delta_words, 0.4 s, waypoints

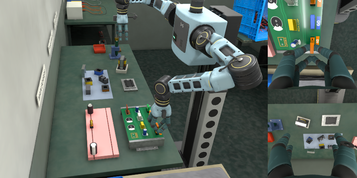R -51 549 1520, 0 100 0, 19 0 -98, 112, tips 19 -66 131, 19 66 131, -19 66 131, -19 -66 131. L 140 741 884, -1 100 0, 98 1 19, 3, tips 18 8 130, 19 -10 130, -19 -6 130, -19 4 130. Base. Camera 826, 2 52 85, 100 -4 0

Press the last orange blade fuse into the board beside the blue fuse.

R right 0 tipaway 0 L down 3 away 2 tipaway 0 close 3t500482491i500527484m500527482r500473481 B500500500
